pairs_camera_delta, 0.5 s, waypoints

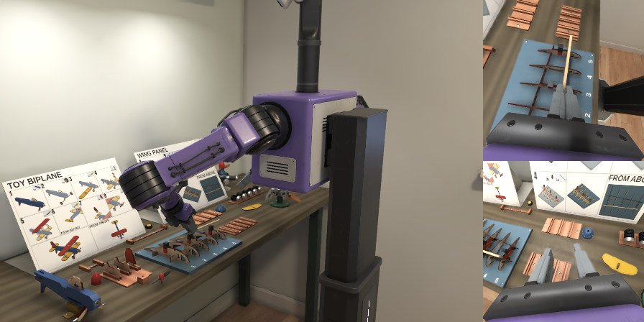R 3 89 1736, -71 65 28, 17 -23 96, 41. L -163 219 1439, 35 64 69, 83 13 -54, 5. Base. Camera 628, 1 -97 -22

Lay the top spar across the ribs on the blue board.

R: position x=+0 y=+0 z=+1 rotation rx=-0.2 ry=-0.4 rz=-0.3 | L: position x=+4 y=+21 z=+1 rotation rx=-0.4 ry=+0.3 rz=+0.2 grip=-5 | base forward=+0 left=+0 turn_left=+0.0
